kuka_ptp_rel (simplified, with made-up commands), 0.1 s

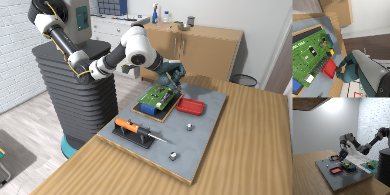R joints 52 12 86 47 -92 -86, 676 -217 116, 60 -3 -80, 6 100 1, 6, tips 15 30 124, 16 58 126, 6 44 72, -10 40 64, -21 39 58. Torso joints 250. Base. Camera 793 -788 475, -33 75 -58, 92 39 -1

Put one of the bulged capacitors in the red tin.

PTP_REL {A1 2.00, A2 -0.78, A3 -5.67, A4 -0.34, A5 2.21, A6 -3.20}
GRIP(3.7)
